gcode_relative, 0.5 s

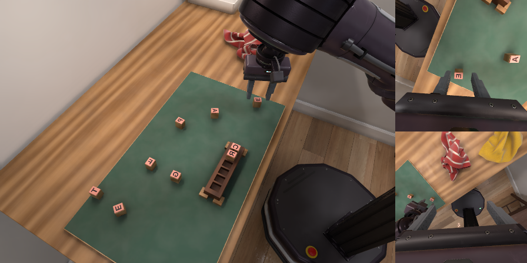R 438 70 341, 0 0 -100, 0 -100 0, 110. L 344 276 71, -1 1 -100, 60 80 0, 44. Base. Camera 5 696 604, 49 -31 -82, -53 -85 0

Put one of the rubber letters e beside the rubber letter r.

T1 G91 G1 X-0.1 Y0.1 Z0.0
T2 G91 G1 X4.7 Y-9.5 Z-3.5 A0.0 B-0.1 C1.2 S43.8
